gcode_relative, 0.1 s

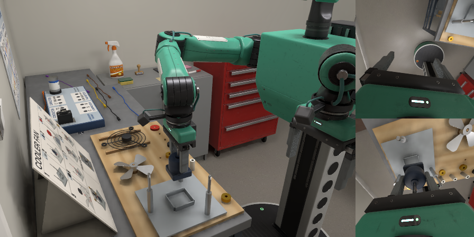R 609 81 155, -1 -1 -100, -6 -100 1, 55. L 436 357 263, 0 0 -100, 0 -100 0, 110. Base. Camera 903 650 605, -41 -80 -44, -89 45 1

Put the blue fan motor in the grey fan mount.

T1 G91 G1 X0.3 Y2.1 Z-15.8 A-0.1 B-0.2 C0.7 S44.8
